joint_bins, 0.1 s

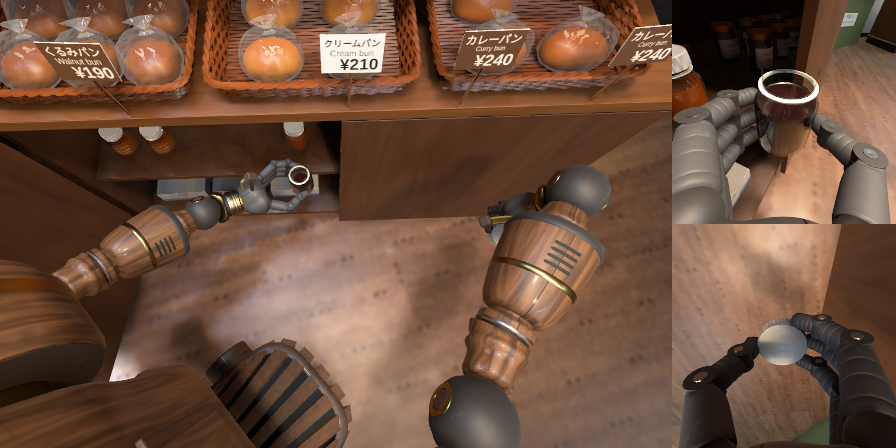R joints 52 -18 39 -11 -93 -44, 691 -39 550, 0 0 -100, 53 85 0, 41, tips 0 -31 144, 23 16 146, 0 28 146, -23 17 146. L joints -23 29 83 -24 26 137, 478 377 440, 93 -30 -21, -30 -95 0, 50, tips 0 35 144, 23 -32 147, 0 -33 147, -23 -32 146. Torso joints 469. Camera 311 55 1254, 19 21 -96, 74 -68 0

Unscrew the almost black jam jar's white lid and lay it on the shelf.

129 128 126 128 129 167 53 128 128 128 128 128 128 128 128 128 128 128 128 125 134 126 154 129 111 70 128 128 128 128 128 128 128 128 128 128 128 128 128
